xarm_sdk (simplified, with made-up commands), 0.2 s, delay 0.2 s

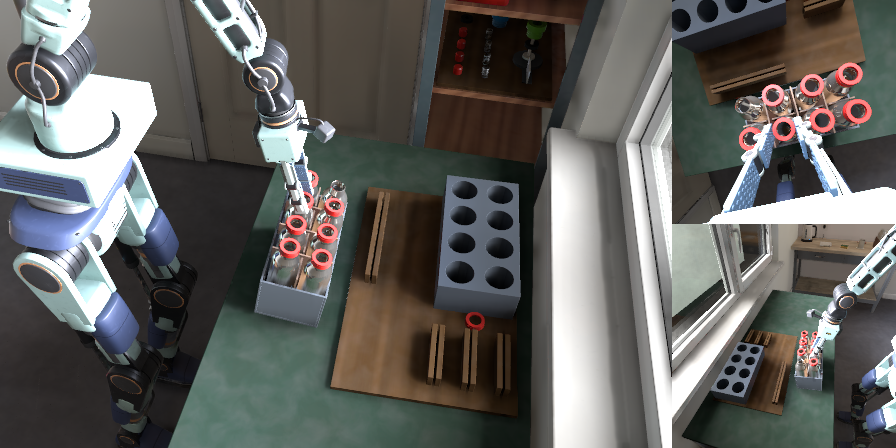R 435 28 204, 18 1 -98, 4 -100 0, 36. Base. Camera 669 -811 1101, -13 65 -75, 98 21 1
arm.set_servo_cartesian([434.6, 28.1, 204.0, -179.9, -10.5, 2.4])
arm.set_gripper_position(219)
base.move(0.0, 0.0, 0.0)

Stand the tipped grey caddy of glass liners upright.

arm.set_servo_cartesian([410.0, 27.5, 194.7, -179.9, -12.2, 2.4])
arm.set_gripper_position(200)
base.move(0.1, -0.1, 0.0)
